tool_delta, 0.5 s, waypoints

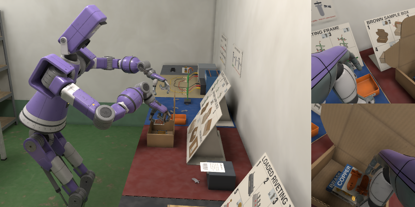R 22 661 1583, -5 100 4, 99 6 -9, 33, tips 15 14 111, 16 79 109, 6 45 63, -10 43 56. L 38 576 1865, 9 90 -43, -97 18 18, 43, tips 15 -7 120, 15 -86 121, 6 -43 74, -10 -40 66. Base. Camera 1586, 0 33 94, 100 0 0

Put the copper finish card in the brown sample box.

R509503501499500500485t501513497i502488497m500500500r500500500 L500500501500500500501t500500500m500499499r500500500 B500500500
